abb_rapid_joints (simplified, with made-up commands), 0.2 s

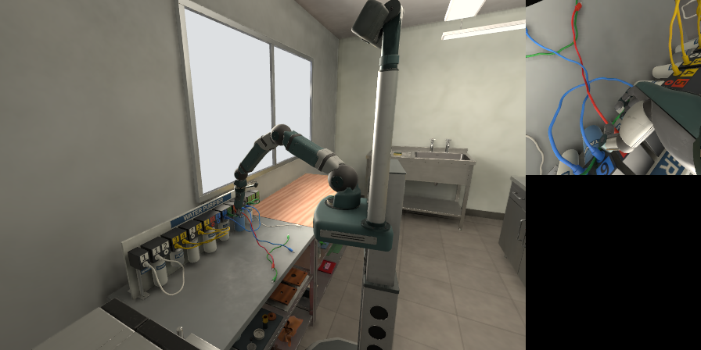R joints 18 55 80 35 -107, 632 -229 208, 12 -65 -75, 12 76 -64, 19, tips 17 25 107, 17 75 108, 6 43 75. Torso joints 794. Base. Camera -5 1002 768, 37 -90 -25, -93 -37 -4
MoveAbsJ [18.4,54.8,79.9,34.8,-107.2], v10, fine, tool0;
g_MoveTo 19.4;
Set_thumb [17.0,24.9,106.6];
Set_index [16.5,75.2,107.8];
Set_middle [6.5,43.4,74.6];
Set_torso [793.7];
Set_base [0.0,0.0,0.0];

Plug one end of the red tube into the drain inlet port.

MoveAbsJ [17.2,48.3,88.8,29.8,-100.3], v200, fine, tool0;
g_MoveTo 17.9;
Set_thumb [17.2,24.5,106.2];
Set_index [16.5,71.2,107.8];
Set_middle [6.6,43.5,74.8];
Set_base [-0.1,0.0,0.0];
